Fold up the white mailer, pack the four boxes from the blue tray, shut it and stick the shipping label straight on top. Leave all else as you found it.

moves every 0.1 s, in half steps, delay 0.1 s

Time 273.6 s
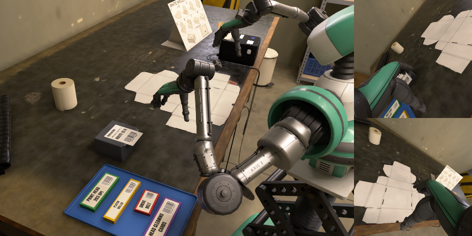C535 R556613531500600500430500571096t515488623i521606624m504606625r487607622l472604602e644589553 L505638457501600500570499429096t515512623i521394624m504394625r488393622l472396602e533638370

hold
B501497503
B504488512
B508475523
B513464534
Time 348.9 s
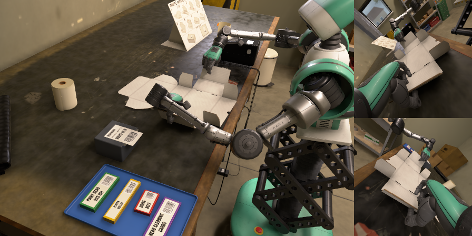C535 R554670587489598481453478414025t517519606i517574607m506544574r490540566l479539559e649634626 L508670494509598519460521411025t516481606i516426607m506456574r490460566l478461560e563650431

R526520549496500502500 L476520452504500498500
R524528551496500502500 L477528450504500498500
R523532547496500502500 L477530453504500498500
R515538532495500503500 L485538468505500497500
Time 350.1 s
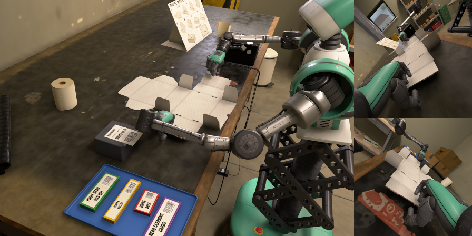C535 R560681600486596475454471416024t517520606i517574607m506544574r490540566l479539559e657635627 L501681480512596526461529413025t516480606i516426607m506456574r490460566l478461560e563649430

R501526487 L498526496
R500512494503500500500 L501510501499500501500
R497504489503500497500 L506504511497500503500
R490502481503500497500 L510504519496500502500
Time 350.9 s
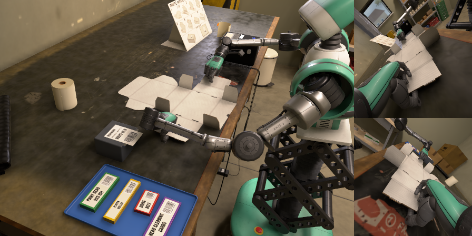C535 R558686593488597478453475415024t517520606i517574607m506544574r490540566l479539559e654638626 L504686485510597521459524412025t516480606i516426607m506456574r490460566l478461560e564651431

Lt501500500
hold
R501498501 L500500500
R502488504499500501500 L500490497
R500474506t499500500 L498476496504500498500
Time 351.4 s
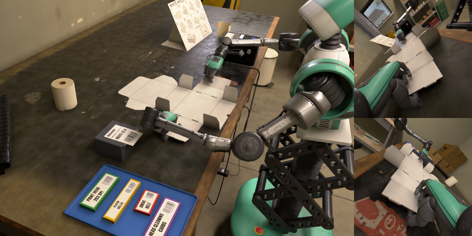C535 R558686592488597478453475415025t517519606i517574607m506544574r490540566l479539559e654638626 L504686486510597522459524412025t517480606i516426607m506456574r490460566l478461560e564652431

R499460499499500501500e500482506 L500460503
R495450488 L506450511t499500500
R490444478 L511444521
R487442472t501501500 L514442526
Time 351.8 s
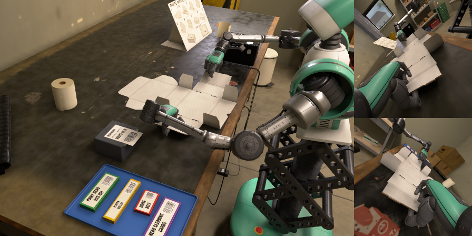C535 R557678592487597478453474416025t516519606i517574607m506544574r490540566l479539559e654635627 L504678486511597523460526412025t517480606i516426607m506456574r490460566l478461560e563650430

R484438464 L518438537
R479434455 L523436547
R473436444500504500500 L527438556500496500500
R466442435500508500500 L531444565500490500500e496498507
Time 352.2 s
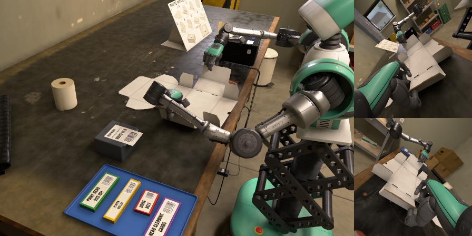C535 R553663583487597478453474416025t517519607i517574607m506544574r490540566l479539559e650633627 L509664495510597523460525412025t516481606i516426607m506456574r490460566l478461560e562649432

R463454427500512500500 L534454573501488499500
R460464424500514500500t500501499e455488490 L536466577501486499500
R460478424499514501500e455490487 L536480577501486499500
R462488429499514501500 L536490574501488501500
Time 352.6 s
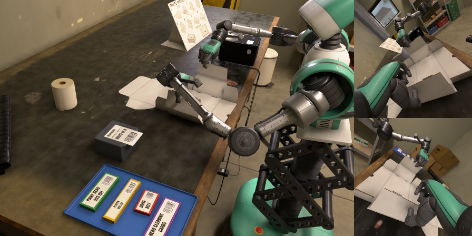C535 R544654567486597479445475420024t517519606i517574607m506544574r490540566l479539559e640631625 L516655511509597524469525409025t516481606i516426607m506456574r490460566l478461560e561650435

R466498433500512500500 L532500569501490501500
R471500442500508500500 L526502558500490500500
R486480474 L511480526501494499500
R503452508 L497454492503500500500
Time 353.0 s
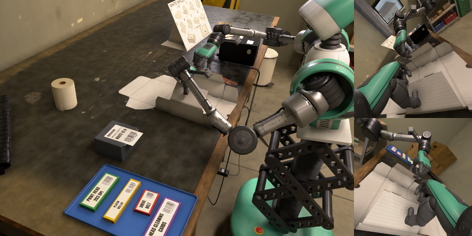C535 R537654554485597480440475424024t517520606i517574607m506544574r490540566l479539559e631630621 L522654524507597524475525406025t516480606i516426607m506456574r490460566l478461560e562652439

R517434529499494501500 L490434469501508501500
R523434531499486501500 L488430465500514500500
R515456522 L492454476500510500500
R505484510
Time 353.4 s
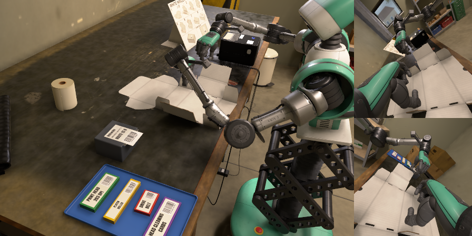C535 R541640560484596478444473421024t517520606i517574607m506544574r490540566l479539559e631627622 L520641519508597524470526408025t516480606i516426607m506456574r490460566l478461560e558647440

R499500501501498499500
R500500500 L499500499
R500498500500500500500
hold
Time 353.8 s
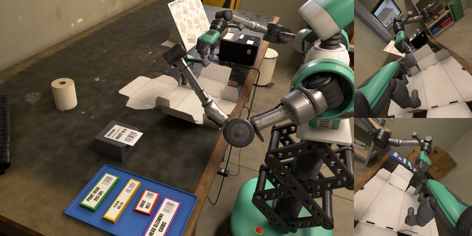C535 R541640560485597479445474421024t517520606i517574607m506544574r490540566l479539559e631626622 L519640518508597524469526408025t516480606i516426607m506456574r490460566l478461560e557645440

hold
R501500499 Lt500500501i499499502
Lt501505509i498492511
Lt502515516i498481517
Lt499525515i499475513
Lt498524508i501482505
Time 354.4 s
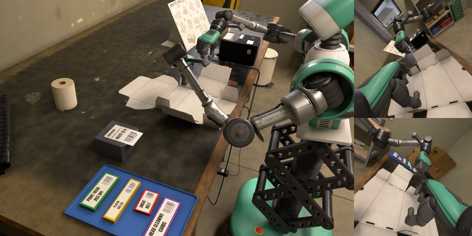C535 R541640560485597479445474421024t517520606i517574607m506544574r490540566l479539559e631626622 L520640518508597524469526408031t517483612i515420615m506456574r490460566l478461560e557645440

Lt500516501
Lt499506499i501495499
Lt499503499
hold
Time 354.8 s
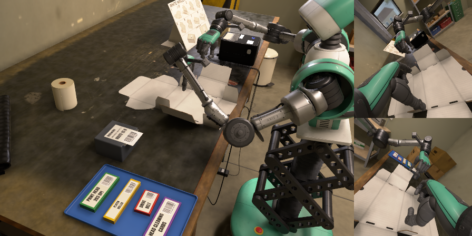C535 R541640560485597479445474421024t517520606i517574607m506544574r490540566l479539559e631626622 L520640518508597524469526408069t516510623i515397624m506456574r490460566l478461560e557645440

Rt500499502i500501502
Rt500496508i498507510
Rt501486515i498518516
Rt501476516i499523514
Rt498474509i501522506
